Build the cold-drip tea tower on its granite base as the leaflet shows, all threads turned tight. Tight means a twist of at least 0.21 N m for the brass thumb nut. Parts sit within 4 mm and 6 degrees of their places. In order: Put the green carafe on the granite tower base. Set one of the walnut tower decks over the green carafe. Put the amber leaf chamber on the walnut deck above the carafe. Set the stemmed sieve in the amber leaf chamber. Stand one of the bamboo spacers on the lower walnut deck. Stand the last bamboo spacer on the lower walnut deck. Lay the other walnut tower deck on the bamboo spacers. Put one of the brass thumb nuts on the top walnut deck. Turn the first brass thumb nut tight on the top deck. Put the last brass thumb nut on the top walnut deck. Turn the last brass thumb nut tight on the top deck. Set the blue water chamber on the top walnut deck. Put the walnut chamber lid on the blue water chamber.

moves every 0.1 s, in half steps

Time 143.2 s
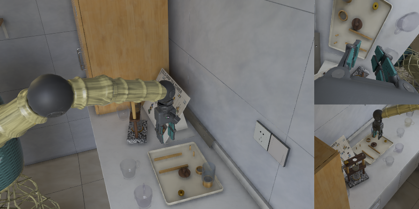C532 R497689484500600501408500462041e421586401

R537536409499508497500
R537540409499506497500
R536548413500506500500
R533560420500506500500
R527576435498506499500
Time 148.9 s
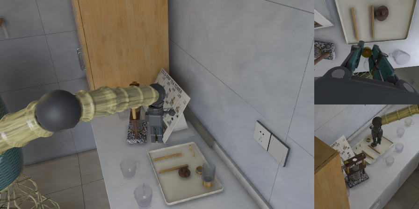C532 R487695492499600500491500400024e426595398

R473460547502464501500
R471460547500464500500
R473460547500464500500
R473460547500464500500
R474462546500464500500
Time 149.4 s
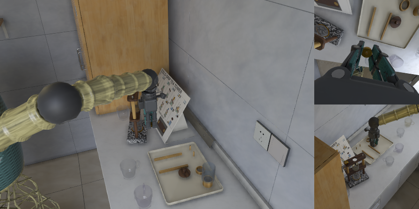C532 R480684505500600500526500403024e425592404

R474462546500464500500
R471460547499464502500
R471460547499464502500
R473460547502464501500
R473460547502464501500
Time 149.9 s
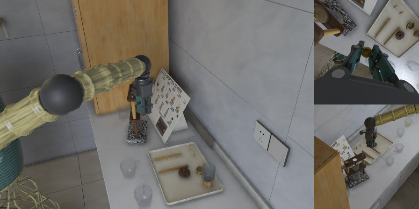C532 R472673518499600500558500418024e425589411

R471460547500462500500
R471462547500464500500
R473462547500464500500
R474460546500464500500
R474460546500464500500
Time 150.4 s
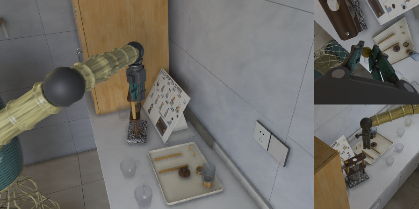C532 R466664530499600500580500440024e425587419

R471460547500464500500
R471462547500464500500
R475472544500466500500
R479484537499470502500
R486506525501482503500
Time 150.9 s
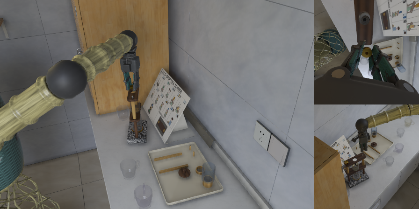C532 R458654542500600499595500470024e425586428

R493522512500492500500
R497518503
hold
R500500500
hold
